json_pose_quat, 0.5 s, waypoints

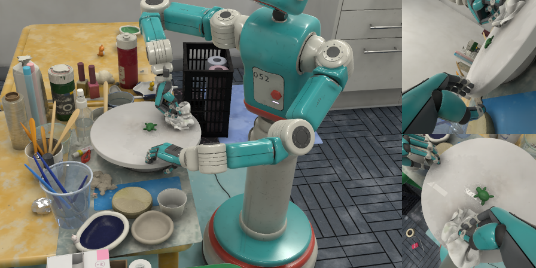R 289 -154 105, -15 79 -59, 56 -43 -71, 0, tips 11 27 81, 11 35 81, 4 30 42, -7 28 37, -14 27 33. L 446 -87 76, 9 -49 -86, 3 87 -49, 29, tips 10 -11 82, 14 -51 83, 2 -50 83, -8 -52 80, -19 -52 72. Camera 1139 474 793, -68 -45 -58, -57 82 4
{"right": {"position": [0.289, -0.154, 0.105], "rotation": [0.445, -0.842, -0.298, -0.068], "gripper": 0.000, "thumb": [0.011, 0.027, 0.081], "index": [0.011, 0.035, 0.081], "middle": [0.004, 0.030, 0.042], "ring": [-0.007, 0.028, 0.037], "little": [-0.014, 0.027, 0.033]}, "left": {"position": [0.446, -0.087, 0.076], "rotation": [0.047, 0.001, 0.966, -0.256], "gripper": 0.029, "thumb": [0.010, -0.011, 0.082], "index": [0.014, -0.051, 0.083], "middle": [0.002, -0.050, 0.083], "ring": [-0.008, -0.052, 0.080], "little": [-0.019, -0.052, 0.072]}}

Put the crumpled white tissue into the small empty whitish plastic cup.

{"right": {"position": [0.305, -0.153, 0.101], "thumb": [0.013, 0.045, 0.072], "index": [0.014, 0.020, 0.073]}, "left": {"position": [0.446, -0.087, 0.073], "rotation": [0.047, 0.001, 0.966, -0.254], "gripper": 0.028, "thumb": [0.010, -0.010, 0.081], "index": [0.014, -0.048, 0.083], "middle": [0.002, -0.051, 0.083]}}
